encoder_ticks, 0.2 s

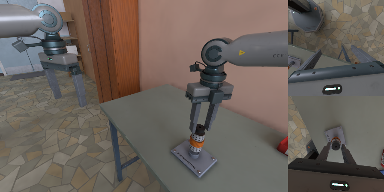R joints 122 11 -106 91 -58 81 37, 561 29 1015, 0 0 -100, 60 -80 0, 47. L joints 3 120 15 111 124 -94 26, 406 488 1094, 0 0 -100, 0 100 0, 128. Torso joints 574. Camera 136 43 1329, 80 40 -45, 44 -90 0
3438,2168,841,3087,1384,2972,2470,47,2085,3411,2216,3315,3462,975,2342,128,574

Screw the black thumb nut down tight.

3388,2179,913,3089,1330,3026,2031,47,2085,3411,2216,3315,3462,975,2342,128,574
